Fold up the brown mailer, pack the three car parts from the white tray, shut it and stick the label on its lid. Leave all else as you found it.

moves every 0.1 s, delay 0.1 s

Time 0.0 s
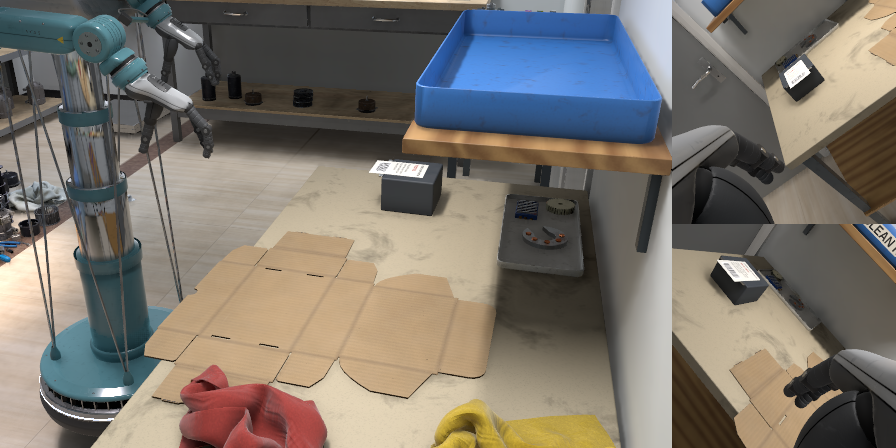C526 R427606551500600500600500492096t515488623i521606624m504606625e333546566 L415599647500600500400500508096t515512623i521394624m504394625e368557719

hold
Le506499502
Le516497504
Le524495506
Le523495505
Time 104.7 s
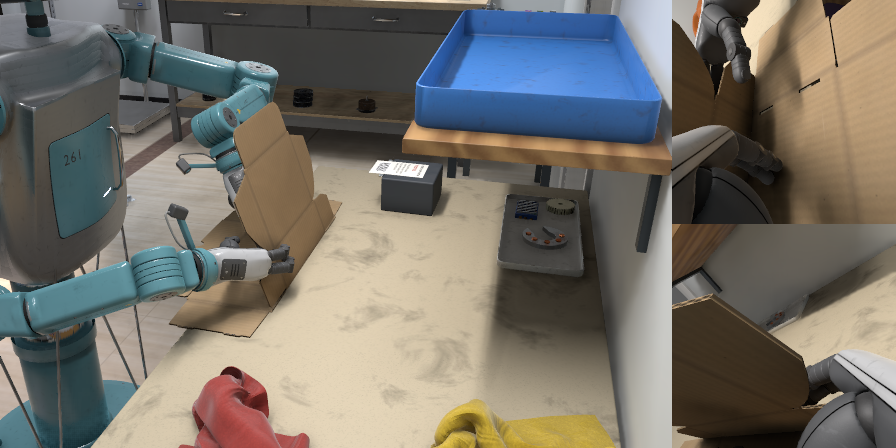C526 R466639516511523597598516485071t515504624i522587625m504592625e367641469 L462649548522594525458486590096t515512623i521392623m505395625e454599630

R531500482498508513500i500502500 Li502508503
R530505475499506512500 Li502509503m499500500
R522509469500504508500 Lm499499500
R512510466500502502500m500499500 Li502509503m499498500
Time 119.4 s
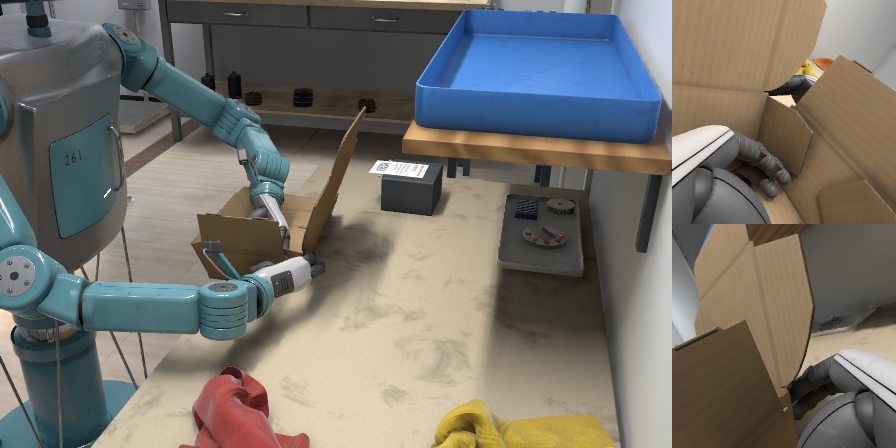C526 R475643511482534592597490523071t515506625i521592625m504590625e391626465 L458648525443541429418480554070t515496624i521410625m504412625e440624641

R491493505507505516500e486500489 Lm496489501
R496493505510511524500t503500500i501496500e484500488
R499492504512511529500i501495501m500499500e490495488
R502491502512509530500t503500500i501495501 Lm496488501
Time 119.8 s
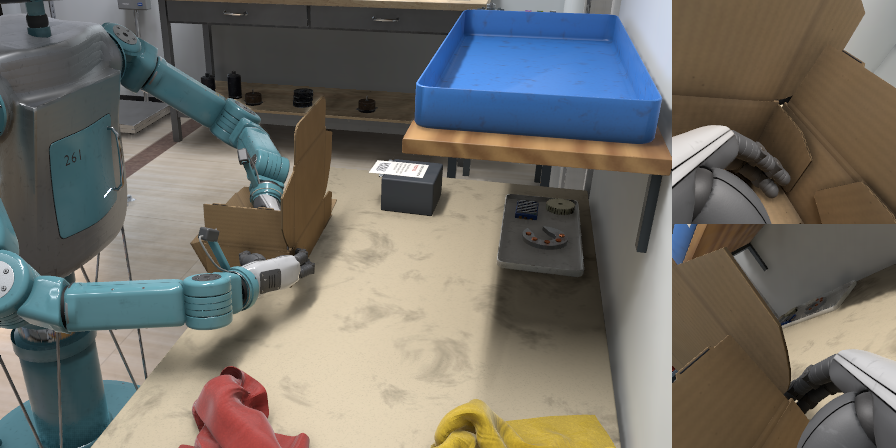C526 R472640512483520597598514514073t515504624i521592625m504592625e385626460 L458648525443541429418480554070t515496624i521411625m504412625e440623641

R503491502509509526500t503500500i501495501m501496500
R502492504505512521500m501495500 Lm496488500
R498497507497517509500m500494500 Lm496487500
R495501509490521498500i499499500m500493500
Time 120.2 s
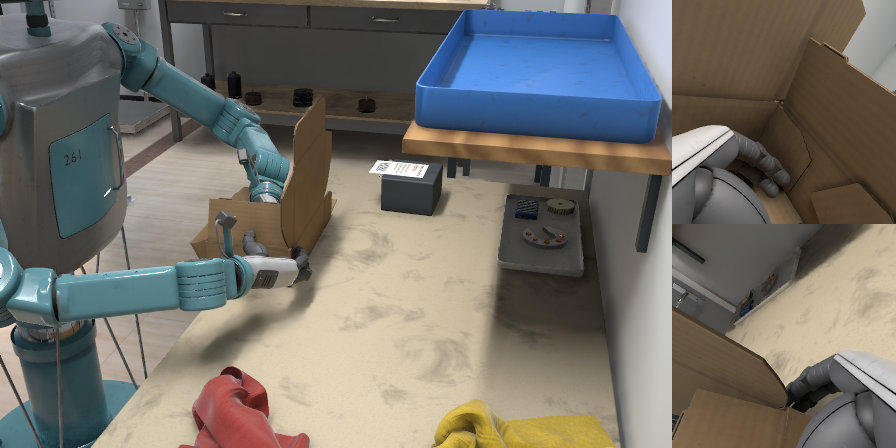C526 R474636513495507600589545501073t516502624i522587626m504593625e383622455 L458648525443541429418480554070t515496624i520411625m504412626e440623641

R493505510490517490500t502503501i499502500
R494507508493510488500t499504501m500493500
R496507505496505492500i500502499m500493499 Li502499500m496487499
Rt494505500i500500499m500498499 Lm496486499
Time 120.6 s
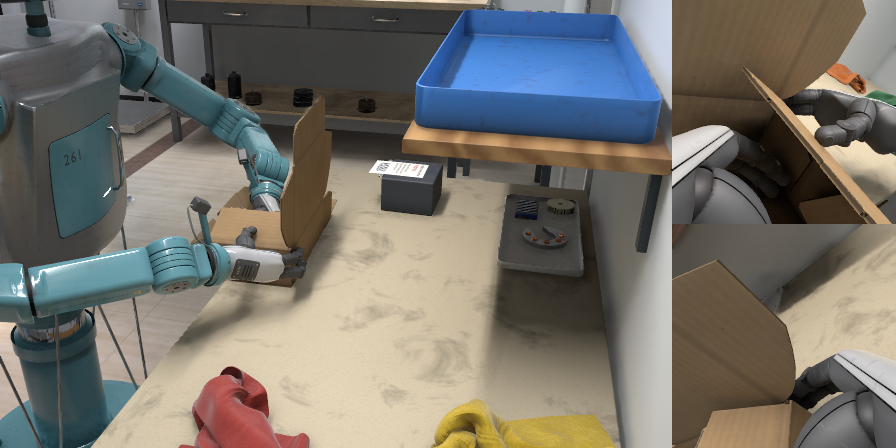C526 R473637516517518597592532478073t522503625i521589626m505592625e374619449 L458648525443541429418480554070t515496624i520411625m504412626e440623641

R498505503t493509500i500497500m500498500
Rt493514500i500494501m500496500 Li502499501
Rt493512500
Rt493509500i500496500m500496500 L500505501
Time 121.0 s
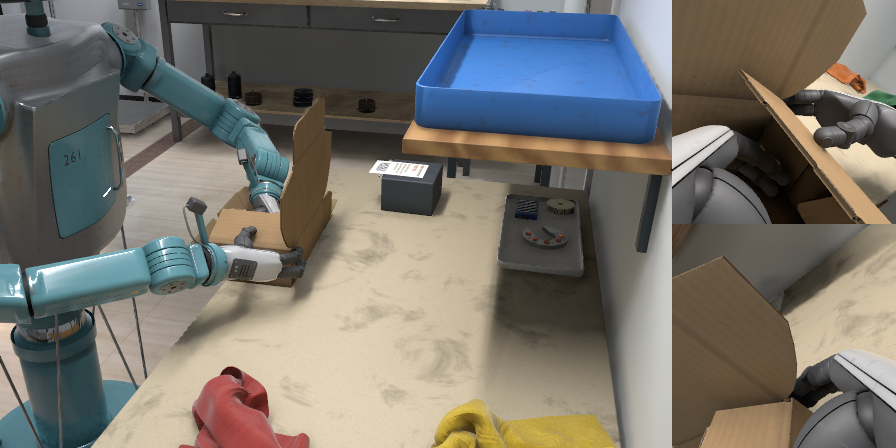C526 R472637516518517597592531477072t523504625i521589626m505594625e373619449 L458648525443541429418480554071t515496624i521410626m505410625e440624641

L502498512
Rt493508500 L506490525503501500500
Rt493507500i499498500 L509483537507502494500i500500499m496494500
Rt493506500i499499500m499498500 L508477540512502488500i499501499m500504500
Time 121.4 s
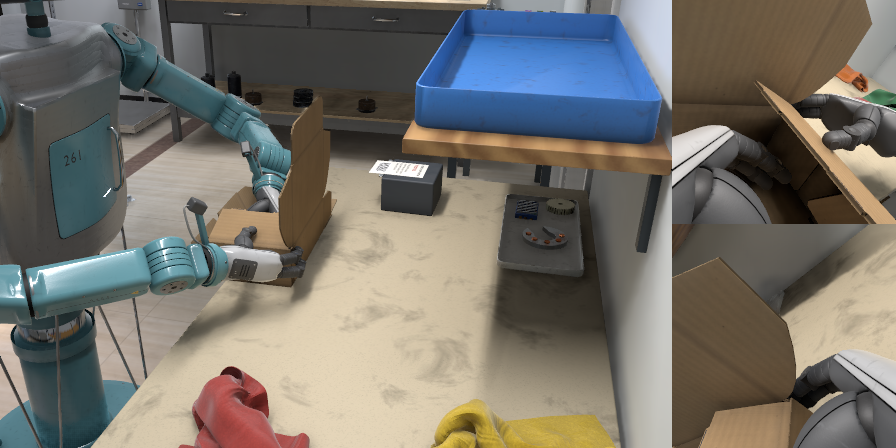C526 R472638516518517597592531477071t523504624i522588625m505593625e374619449 L459645532443543430418480554077t515496624i522410626m501399625e440622645

Rt493504500i499500500 L505473535519501481500m503510500
Rt493503500i500501500 L503472526524499477500i499500500m504511500
Rt493502500m500499500 L502476515525490479500
Rt493501500i500501500 L501482507524480482500
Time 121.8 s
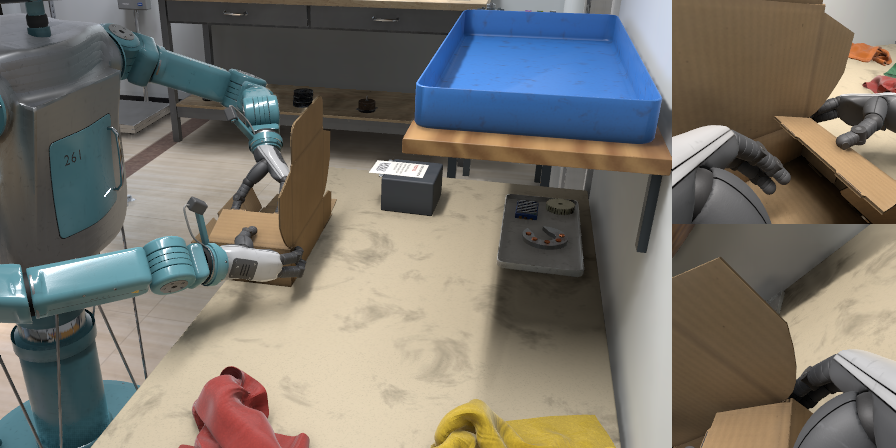C526 R472638517518518597592531477071t522504624i521589625m504593625e374619449 L462635546460575447413488548072t515496624i521410625m504408625e444609655

L501485502522474483500
Ri500501500 L497486500520473483500
L482493500514479486500e513490453
Rt493503500i500499500 L466502500508488489500e506499461
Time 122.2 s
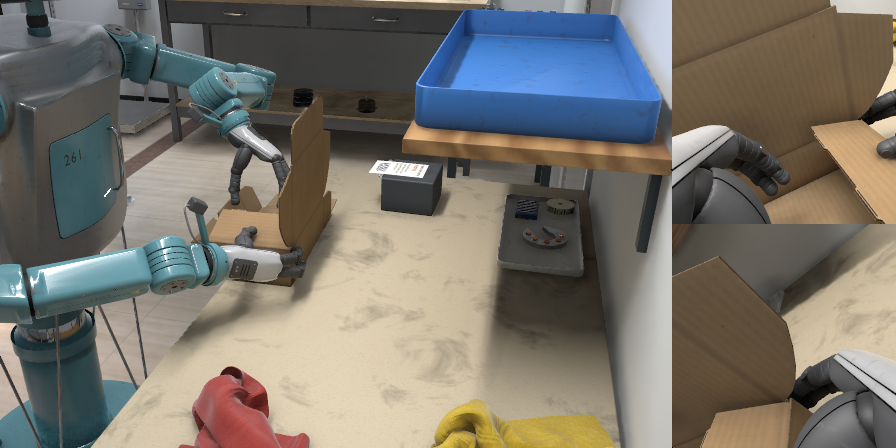C526 R472638517518517597592531477072t522504624i521589625m504593625e374619449 L462630548497594465401501513071t515496624i521410625m504410625e451602642

Rt493504500 L461512499503495491500e500509469
Rt493506500i500497500m500497500 L465518496501498493500
L481520492499500492500
L498518489498501489500
